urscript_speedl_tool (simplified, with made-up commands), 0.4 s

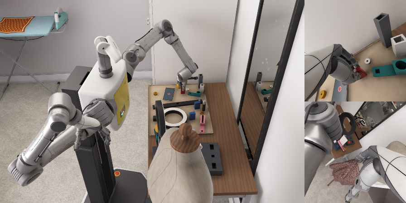R -280 944 846, -8 97 -21, 88 17 45, 104, tips 9 -10 133, 25 112 135, 7 113 135, -11 113 131. L 174 1460 1825, 0 100 0, 10 0 -99, 9, tips 16 -38 134, 25 -62 135, 6 -63 135, -11 -43 68. Base. Camera 1515, -2 65 76, 100 4 0

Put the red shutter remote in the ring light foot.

right: speedl(in_tool([0.000, 0.000, 0.000, 0.00, 0.00, 0.00]), a=5)
right: rq_move(0)
right: set_thumb([0.000, 0.000, 0.000])
right: set_index([0.000, 0.000, 0.000])
right: set_middle([0.000, 0.000, 0.000])
right: set_ring([0.000, 0.000, 0.000])
left: speedl(in_tool([0.005, 0.054, -0.096, 0.00, 0.00, 0.17]), a=5)
left: rq_move(255)
left: set_thumb([0.000, 0.000, 0.000])
left: set_index([0.000, 0.000, 0.000])
left: set_middle([0.000, 0.000, 0.000])
left: set_ring([0.000, -0.003, -0.010])
set_base([0.000, 0.000, 0.000])
